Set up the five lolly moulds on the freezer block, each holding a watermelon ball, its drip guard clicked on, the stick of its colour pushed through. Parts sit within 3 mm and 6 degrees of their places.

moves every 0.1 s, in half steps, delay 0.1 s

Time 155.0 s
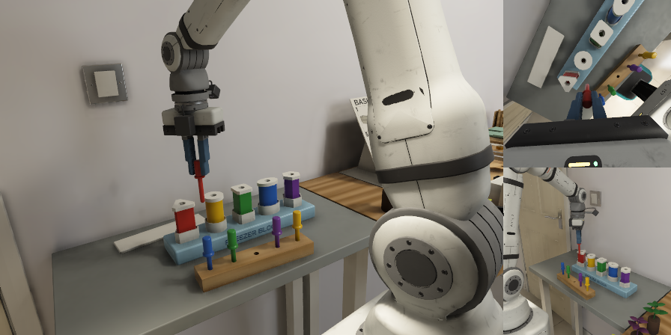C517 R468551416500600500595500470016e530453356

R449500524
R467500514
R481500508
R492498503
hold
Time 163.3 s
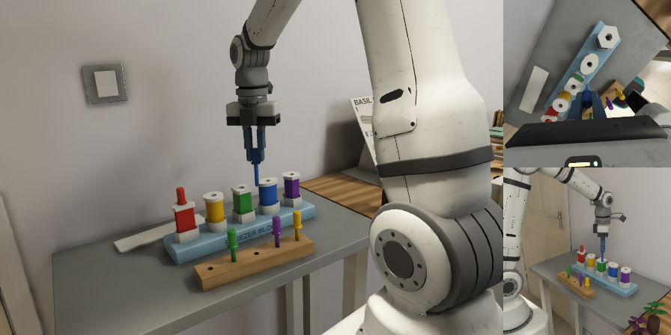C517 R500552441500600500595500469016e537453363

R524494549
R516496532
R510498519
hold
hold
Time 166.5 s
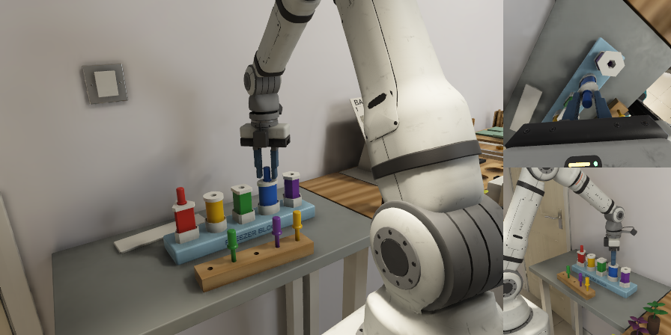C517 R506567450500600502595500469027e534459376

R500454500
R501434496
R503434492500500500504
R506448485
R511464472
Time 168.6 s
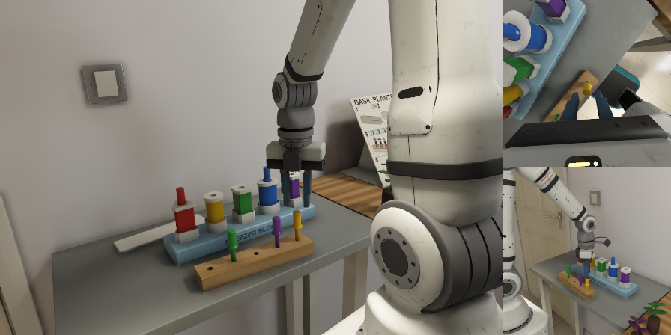C517 R520571415500600501595500469031e544450350

R500510500
R500522500
R500534500
R500536500
R502534498
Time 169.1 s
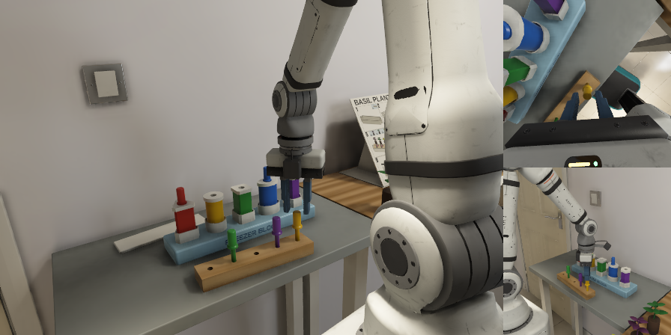C517 R520576415500600501595500469031e543450354

R502528498
R500520500
R500512502500500500478
R500506500
hold
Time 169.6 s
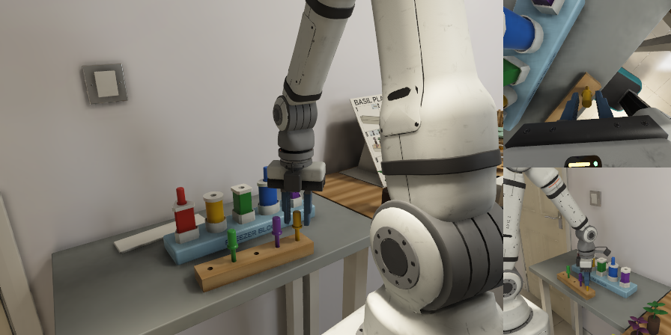C517 R520582415500600501595500469031e541452359

hold
R500500500
hold
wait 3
R500478500
R498450500
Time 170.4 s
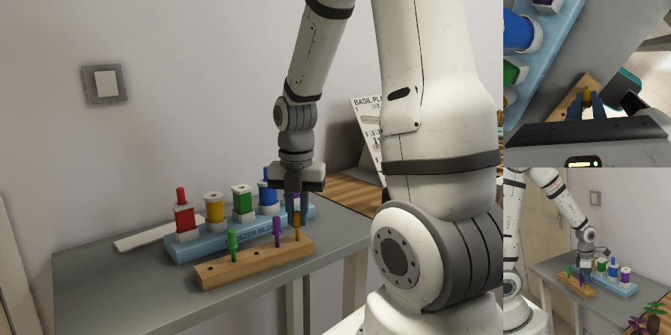C517 R520582415500600501595500469016e541452359

R494416503
R487398506
R467396512
R446406519
R421430528
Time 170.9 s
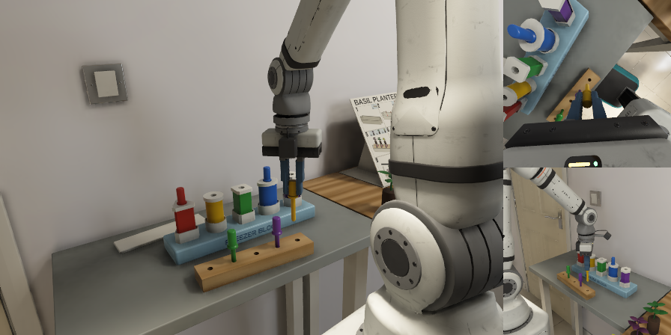C517 R517562416500600501595500469016e546449346

R403454534
R392478539
R390492540
R396500537
R407502533
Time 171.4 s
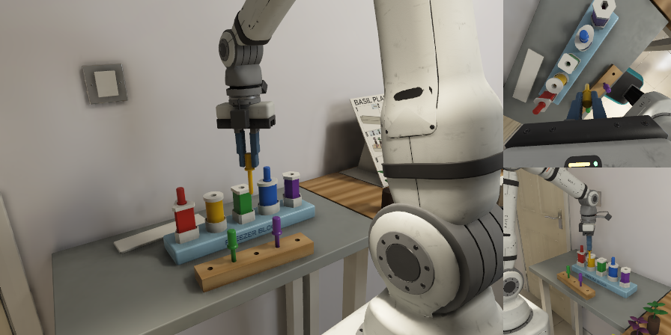C517 R493551424501600500595500469016e538451354

R425502527
R442502519
R463500513
R479500509
R490500503
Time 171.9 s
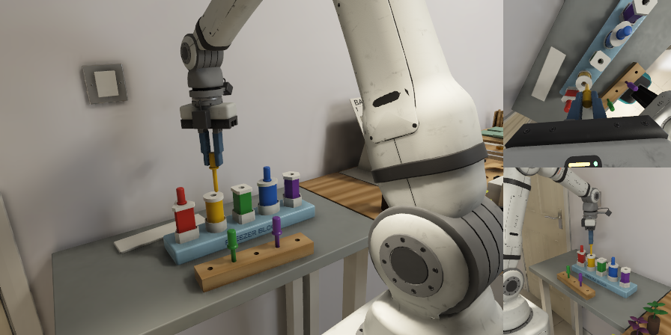C517 R476551430500600500595500469016e528455363

hold
hold
hold
hold
R500506500
R498514498
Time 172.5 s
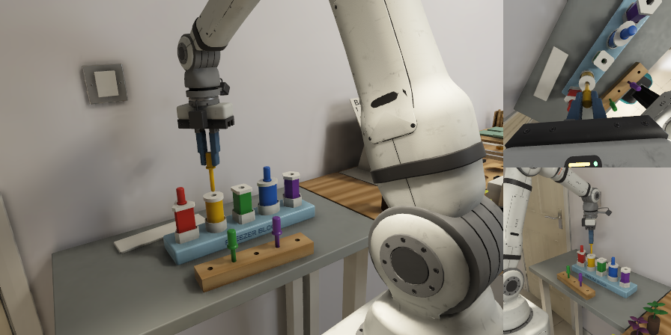C517 R474551431500600500595500469016e528455364

R498524498
R500532498
R502536500
R500538500
R500538500
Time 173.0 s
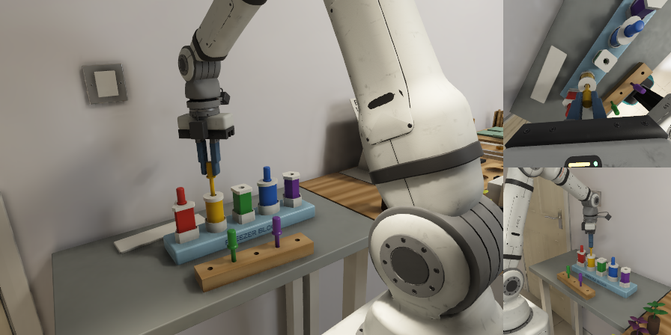C517 R474557430500600500595500469016e526456366

R500536500
R500532500
R500528500
R500520500
R502512500
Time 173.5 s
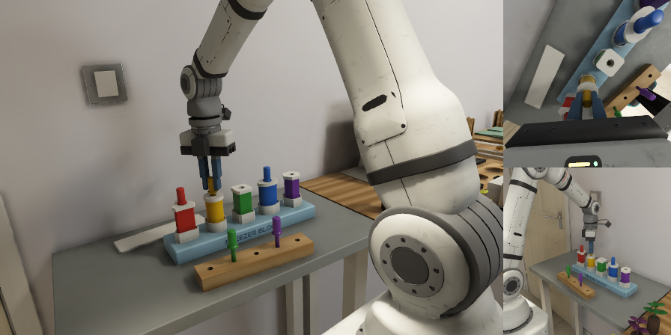C517 R474566431500600500595500469016e524458369

hold
hold
hold
R500502500500500500511
hold
hold
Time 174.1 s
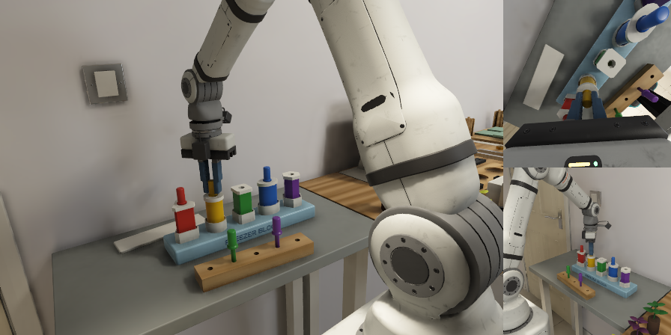C517 R474568431500600501595501469019e523458369

hold
R500498498
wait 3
R500478500
R500456500
R500442500
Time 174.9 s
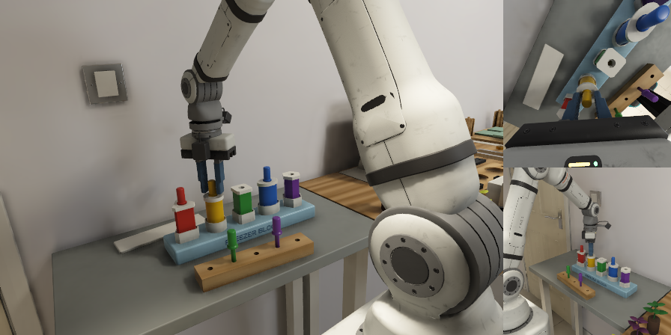C517 R474567430500600500595500469027e524458369

R501446496500500500504
R505460489
R509472477
R518484451
R527490424
